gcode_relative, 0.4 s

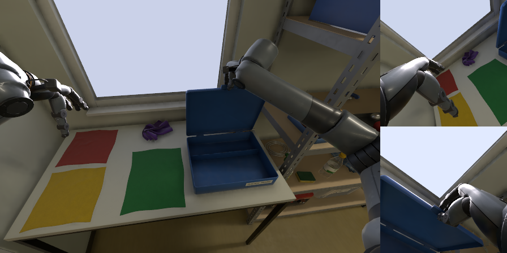R 713 -252 1177, 25 0 -97, 97 -2 25, 4, tips 17 34 124, 24 55 124, 6 55 126, -14 59 121. L 542 273 1197, 0 0 -100, -100 0 0, 96, tips 17 13 122, 29 -106 123, 6 -107 125, -18 -107 121. Base. Head -8 42. Camera 134 -11 1495, 73 -10 -67, -14 -99 0

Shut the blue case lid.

T1 G91 G1 X-43.6 Y0.4 Z-5.9 A-0.2 B-6.4 C0.1 S0.0
